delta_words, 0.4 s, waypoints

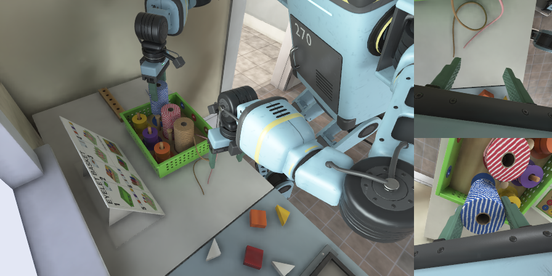R -134 486 637, -1 100 -1, -24 -1 -97, 63. L 86 541 399, -1 100 -2, 94 1 33, 75. Base. Camera 1327, 4 75 67, 100 -6 0

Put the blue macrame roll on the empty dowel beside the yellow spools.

R down 40 close 5 L left 17 down 27 away 9 cw 16 close 10 B500500500
